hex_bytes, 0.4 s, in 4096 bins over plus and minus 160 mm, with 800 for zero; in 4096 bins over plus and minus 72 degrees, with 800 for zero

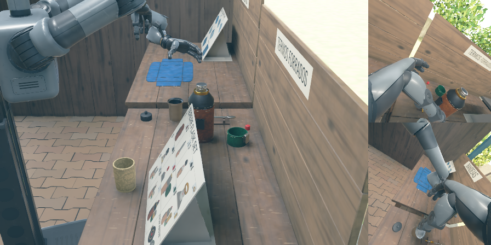R -180 360 1500, -1 100 2, 20 -2 98, 71, tips 17 3 124, 28 90 125, 6 90 124, -13 40 67. L 2 480 1566, 19 37 -91, -98 0 -20, 96, tips 17 21 117, 30 -114 118, 6 -115 120, -19 -114 117. Base. Camera 750, 0 46 89, 100 1 0

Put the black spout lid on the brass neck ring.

7F97EECBD8048028036598028467FE7FD7D08008007D180080080080080080080080080080000F800800800800800800800800800800800800800800800
